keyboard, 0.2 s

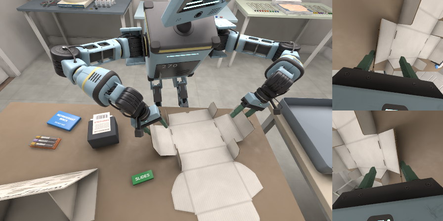R -22 560 379, 42 90 9, -88 43 -19, 68. L 359 561 459, -42 90 -9, -88 -43 -19, 69. Base. Camera 667, 2 76 65, 100 -3 0

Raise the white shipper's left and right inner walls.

R> d32 r23 w6 l2 x4 L> a31 r23 s8 k1 j2 x5
